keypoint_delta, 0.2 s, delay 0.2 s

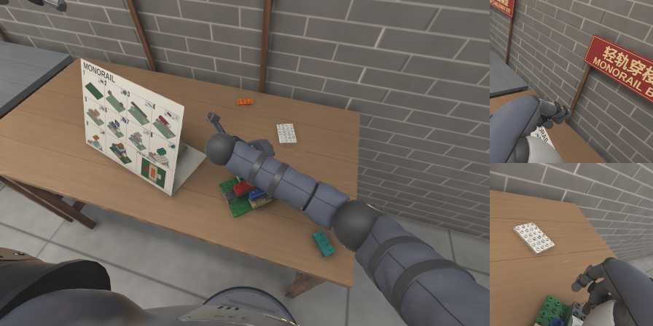R 36 582 411, 0 98 19, 90 -9 44, 49, tips 15 3 124, 15 91 125, 6 44 74, -10 40 66, -22 39 59. L -278 120 369, 54 56 63, 72 8 -69, 96, tips 15 12 123, 21 -106 124, 4 -106 125, -13 -107 122, -28 -104 102. Base. Head 13 55. Camera 680, 0 82 57, 100 0 0

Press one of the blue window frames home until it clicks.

R501514500496500498504499501t500500500i500500500m500500500r500500500l501500500 L500500500501500499501500500t500500500 B500500500
